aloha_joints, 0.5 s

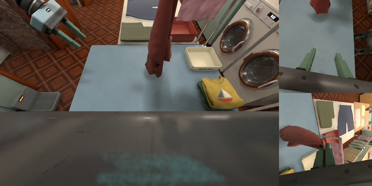R joints 144 30 -81 100 80 -90 -26, 552 -104 1277, 70 7 -71, 71 7 70, 3. L joints 126 54 -94 86 129 -80 -66, 534 249 1071, -6 -59 -81, -99 11 0, 50. Torso joints 428. Base. Head 0 63. Camera 165 0 1317, 45 0 -89, 0 -100 0
[2.198, 0.951, -1.639, 1.501, 2.252, -1.399, -1.149, 0.45, 2.520, 0.526, -1.416, 1.745, 1.392, -1.569, -0.446, 0.02, 0.428, 0.000, 0.000, 0.000, -0.001, 1.101]

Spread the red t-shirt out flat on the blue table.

[2.162, 0.913, -1.605, 1.453, 2.313, -1.424, -1.215, 0.45, 2.460, 0.610, -1.339, 1.796, 1.467, -1.461, -0.684, 0.00, 0.428, 0.000, 0.000, 0.000, -0.001, 1.101]
